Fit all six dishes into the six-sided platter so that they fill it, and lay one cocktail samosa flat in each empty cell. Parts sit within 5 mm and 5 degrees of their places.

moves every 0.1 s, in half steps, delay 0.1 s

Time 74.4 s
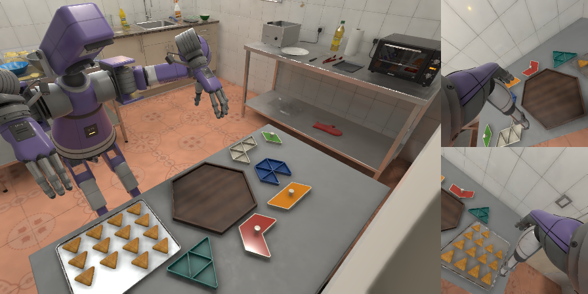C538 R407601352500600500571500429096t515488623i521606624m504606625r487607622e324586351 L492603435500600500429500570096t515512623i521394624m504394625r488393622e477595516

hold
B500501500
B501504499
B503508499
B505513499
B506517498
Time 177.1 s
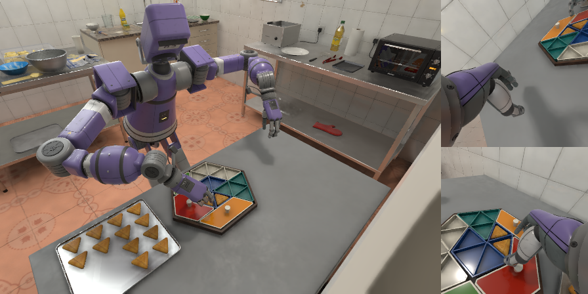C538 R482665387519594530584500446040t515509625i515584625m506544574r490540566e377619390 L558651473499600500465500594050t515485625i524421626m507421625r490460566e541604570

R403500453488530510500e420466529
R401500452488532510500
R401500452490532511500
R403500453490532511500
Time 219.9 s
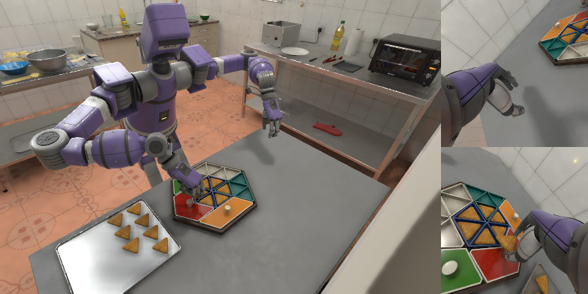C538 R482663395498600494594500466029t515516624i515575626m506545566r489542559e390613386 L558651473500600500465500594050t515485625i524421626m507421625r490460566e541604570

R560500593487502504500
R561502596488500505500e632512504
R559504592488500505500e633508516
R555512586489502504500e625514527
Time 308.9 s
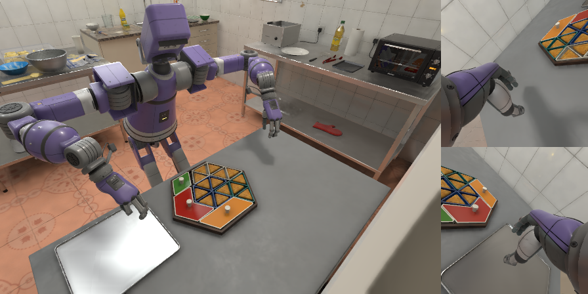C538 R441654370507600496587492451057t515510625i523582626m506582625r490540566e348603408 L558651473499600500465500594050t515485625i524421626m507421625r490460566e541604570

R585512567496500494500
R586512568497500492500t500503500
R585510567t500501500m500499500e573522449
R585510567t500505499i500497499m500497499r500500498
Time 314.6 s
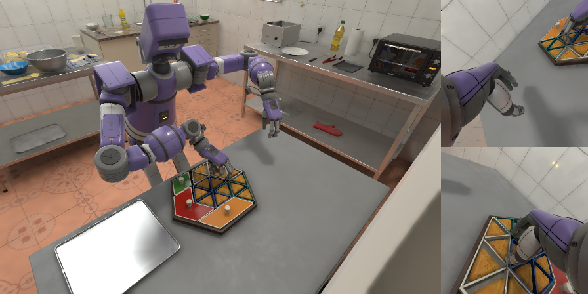C538 R505671424512599494586487452051t515514624i523579625m506579625r490540566e419628390 L558651473499600500465500594050t515485625i524421626m507421625r490460566e541604570

R499508502
R500506500
hold
R496506498
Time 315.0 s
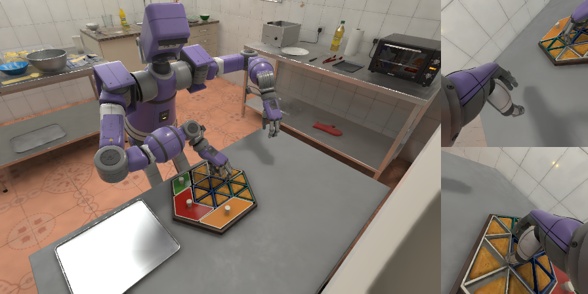C538 R504672424512599494587487452050t515514624i523579625m506579625r490540566e419629390 L558651473499600500465500594050t515485625i524421626m507421625r490460566e541604570

R494506499
R493506501
R493506501
R491506500
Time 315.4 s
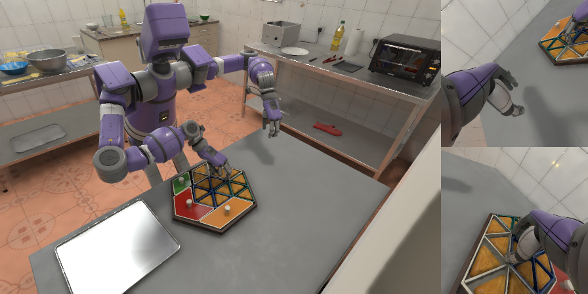C538 R503672424512599494587487452047t516517624i523579625m506579625r490540566e418629390 L558651473499600500465500594050t515485625i524421626m507421625r490460566e541604570

R491506500t499496500
Rt499494501
Rt498493501
Rt498491501
Rt498490500
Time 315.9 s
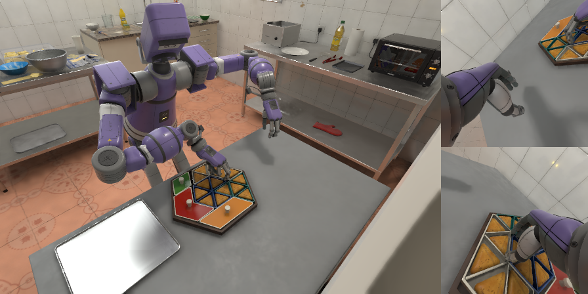C538 R503672424512599494586487451046t516518624i523579625m506579625r490540566e417629390 L558651473499600500465500594050t515485625i524421626m507421625r490460566e541604570

Rt498489500
Rt497489500
Rt497488500
Rt497488500
Rt498487500
R493506501
Rt498488501
R492506503
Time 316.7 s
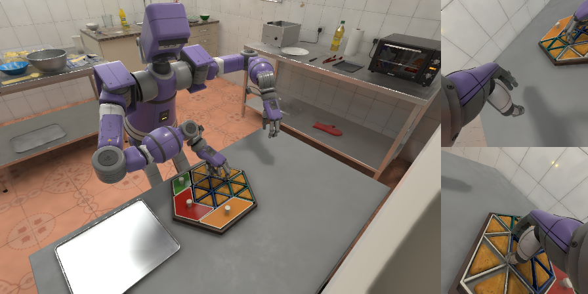C538 R502672424512599494586487451049t515516624i523579625m506579625r490540566e417629389 L558651473499600500465500594050t515485625i524421626m507421625r490460566e541604570

R489506504t498488500
R489508504t499487500
R490508502t499486500
R490506502
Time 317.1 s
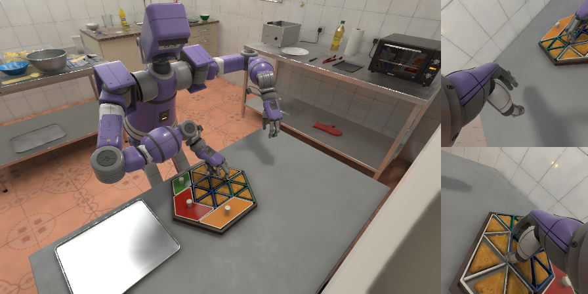C538 R502672424512599494586486451048t514517624i523579625m506579625r490540566e416629389 L558651473499600500465500594050t515485625i524421626m507421625r490460566e541604570

Rt499485500
hold
R496508503t499485499
Rt500485499
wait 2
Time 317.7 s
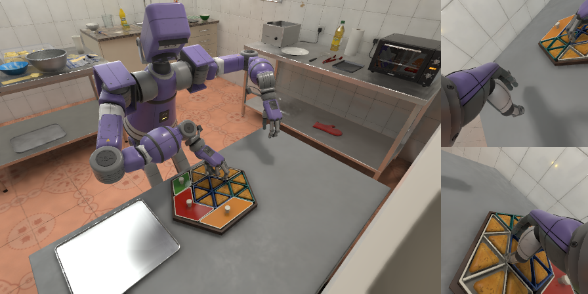C538 R501672424512599494586486451050t514515624i523579625m506579625r490540566e416629389 L558651473499600500465500594050t515485625i524421626m507421625r490460566e541604570

R496506503
R499506502
R499500502
R499494502t501487500
R497486501t501493500
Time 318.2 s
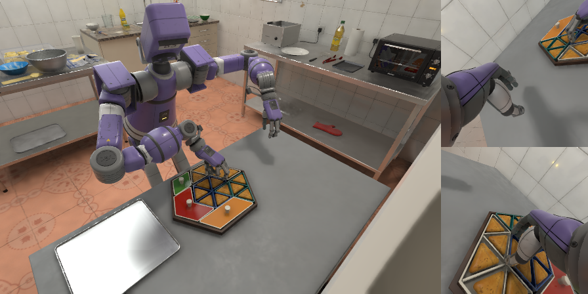C538 R501671424511599494587487452061t515503624i523579625m506579625r490540566e416629389 L558651473499600500465500594050t515485625i524421626m507421625r490460566e541604570

R503478499t500507501
R516480490t500511501
R532486480t500510500
R549492473e527484500
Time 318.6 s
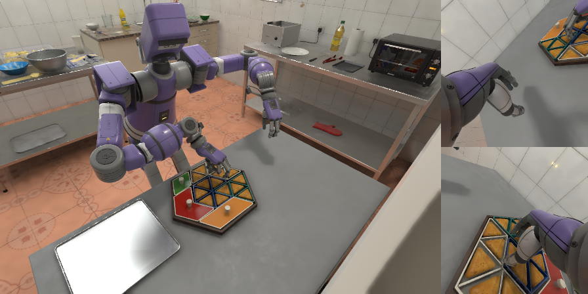C538 R504667422511599494587487452053t515512625i523579625m506579625r490540566e418627389 L558651473500600500465500594050t515485625i524421626m507421625r490460566e541604570

R562496466
R563502464t500501500
R557506466
R544510475
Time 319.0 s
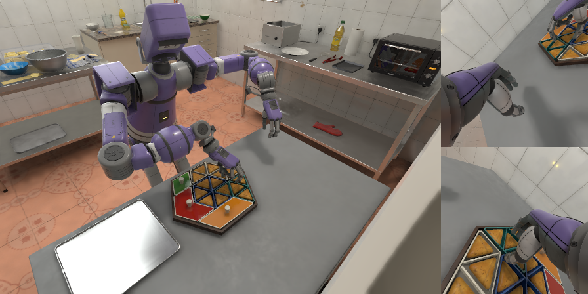C538 R518668415511599494587487452050t515514624i523579625m506579625r490540566e425625390 L558651473500600500465500594050t515485625i524421626m507421625r490460566e541604570

R528516485
R513518491
R504516497
R500514500
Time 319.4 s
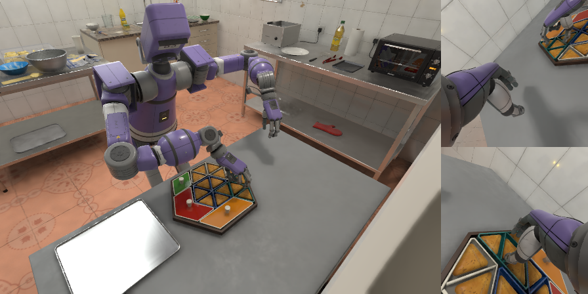C538 R521671412511599494587487452050t515514624i523579625m506579625r490540566e427627391 L558651473499600500465500594050t515485625i524421626m507421625r490460566e541604570

R499512502
R500508500
hold
R496506503
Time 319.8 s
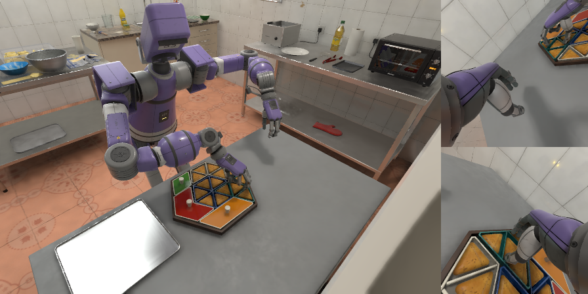C538 R521672413512599494587487452050t515514624i523579625m506579625r490540566e427627391 L558651473500600500465500594050t515485625i524421626m507421625r490460566e541604570

R496506504e499496497
R495506506
R495506506
R494506508t501497500
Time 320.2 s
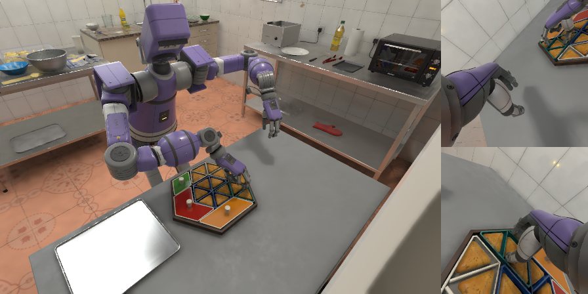C538 R521672413512599494587487452047t514517624i523579625m506579625r490540566e427626391 L558651473499600500465500594050t515485625i524421626m507421625r490460566e541604570

R494506508t502496500
Rt502494501
Rt502493501
R497504501t502492501
hold
Rt502491501
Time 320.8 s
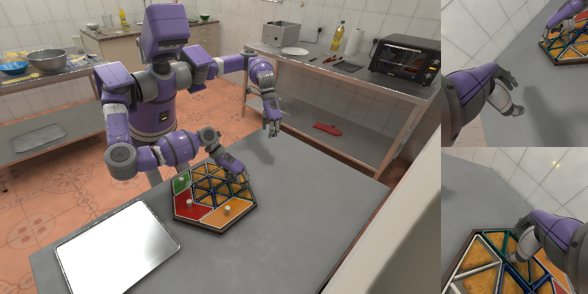C538 R520672414512599494587487452046t515518624i523579625m506579625r490540566e427627391 L558651473499600500465500594050t515485625i524421626m507421625r490460566e541604570

Rt502490501
hold
R496506503t502489500
Rt502489500
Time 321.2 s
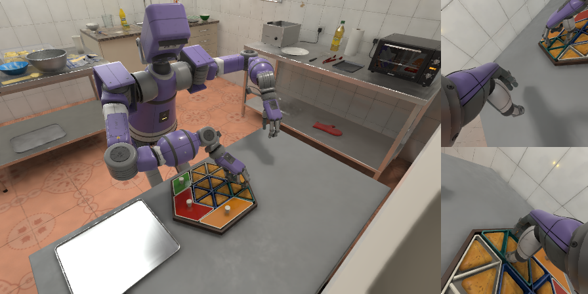C538 R520672414512599494586487452047t515517624i523579625m506579625r490540566e427627391 L558651473499600500465500594050t515485625i524421626m507421625r490460566e541604570

Rt502488500
R496506504
R495506506
R493506505
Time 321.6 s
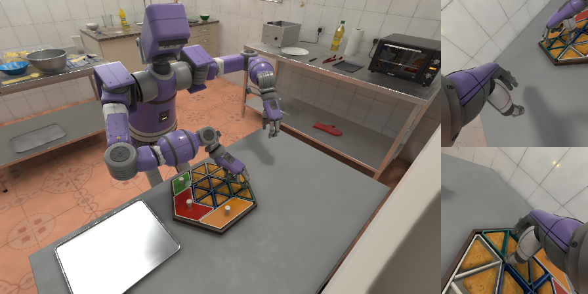C538 R520672415512599494587487452055t517510625i523579625m506579625r490540566e427627391 L558651473499600500465500594050t515485625i524421626m507421625r490460566e541604570

Rt499498500
R496502503t499499500
Rt498500500
Rt498500500
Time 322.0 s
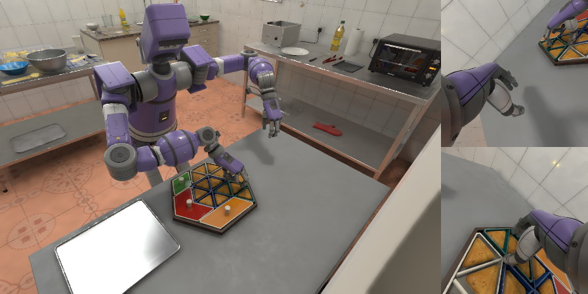C538 R519672415511599494586487451053t516511625i523579625m506579625r490540566e427627391 L558651473499600500465500594050t515485625i524421626m507421625r490460566e541604570

Rt498501500
Rt498501500
Rt498501500
Rt498501500
Rt498502500
hold
R501492498
R501484498t499502499
R501476498504500506500
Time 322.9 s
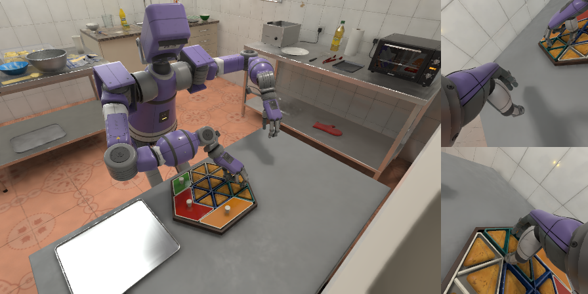C538 R519671415512599494586487451051t514514625i523579625m506579625r490540566e427627391 L558651473499600500465500594050t515485625i524421626m507421625r490460566e541604570

R504474497510502512500t501500500
R509476491512510515500
R512484486512520515500
R513492484510522512500
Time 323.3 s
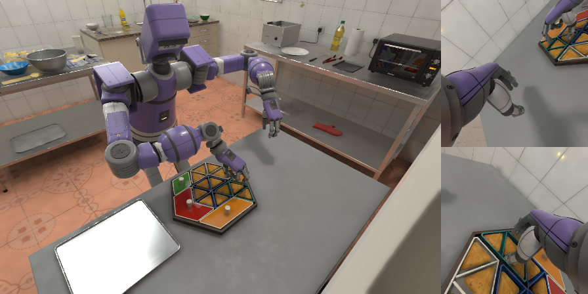C538 R520666414503600500584498447050t515514624i523579625m506579625r490540566e431623391 L558651473500600500465500594050t515485625i524421626m507421625r490460566e541604570

R512498486507518508500
R509500487505518507500
R511502488506518510500
R512508486507520513500e528490512
